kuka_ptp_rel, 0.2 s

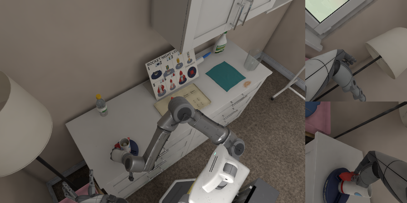R joints 135 14 -108 109 78 -67 88, 541 163 125, 26 -45 -86, 88 47 2, 0, tips 17 41 133, 18 56 135, 7 49 68, -11 46 60. L joints 13 126 -33 143 -14 -65 -135, 545 407 319, 94 -35 5, -34 -94 -3, 104, tips 9 10 133, 25 -112 135, 7 -113 135, -11 -113 131. Torso joints 556. Base. Camera 139 393 1333, 35 -43 -83, -76 -65 2

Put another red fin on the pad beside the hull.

R: PTP_REL {A1 -1.43, A2 0.25, A3 0.60, A4 0.22, A5 -1.19, A6 -1.22, A7 0.15}
R: SET_thumb({thumb_x 0.0, thumb_y 0.0, thumb_z 0.9})
L: PTP_REL {A1 0.19, A2 0.13, A3 -0.26, A4 -0.01, A5 -0.09, A6 0.09, A7 0.18}
